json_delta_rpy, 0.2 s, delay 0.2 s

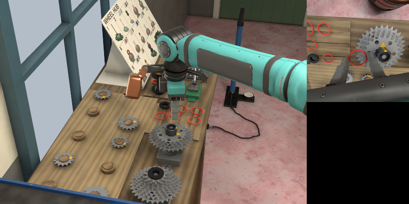R 567 -277 125, 0 -1 -100, -38 93 -1, 42. Base. Camera 262 747 896, 28 -77 -57, -94 -34 0

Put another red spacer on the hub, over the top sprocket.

{"arm": {"position": {"x": -2.7, "y": 15.0, "z": -4.7}, "rotation": {"roll": 0.1, "pitch": 0.3, "yaw": -1.9}, "grip": 0.27}}
